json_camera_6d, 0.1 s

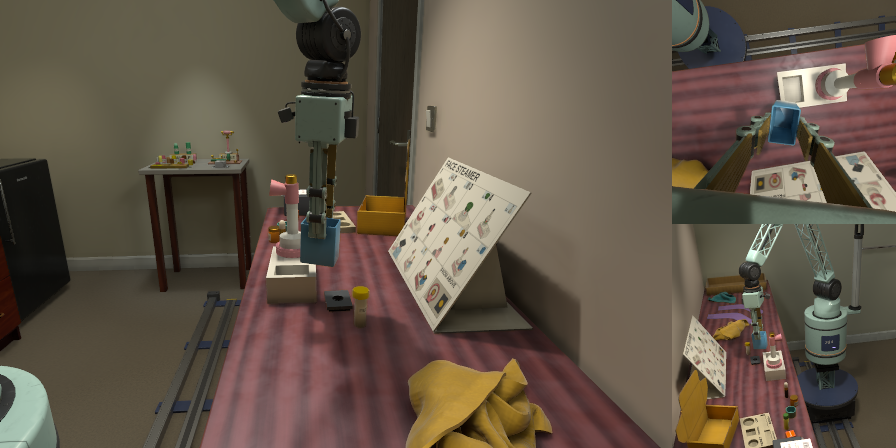R -29 -7 845, -5 94 35, 21 -33 92, 50. Base. Camera 423, 0 -96 -29
{"arm": {"position": [-0.029, -0.007, 0.845], "rotation": [-0.977, -0.115, 0.177, 0.206, -0.334, 0.920], "gripper": 0.050}, "base": [0.000, 0.000, 0.000]}

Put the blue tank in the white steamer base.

{"arm": {"position": [-0.071, -0.004, 0.868], "rotation": [-0.994, -0.094, 0.053, 0.083, -0.360, 0.929], "gripper": 0.044}, "base": [0.000, 0.000, 0.000]}
